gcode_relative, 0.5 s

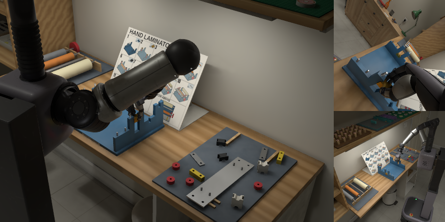R 393 -103 968, -1 -4 -100, 21 98 -5, 16, tips 12 24 104, 17 53 105, 3 53 105, -11 68 102. Base. Camera -654 -753 1779, 75 38 -54, 46 -89 2

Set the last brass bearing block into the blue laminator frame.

G91 G1 X-0.3 Y0.7 Z-35.1 A-5.6 B1.0 C-0.1 S0.6
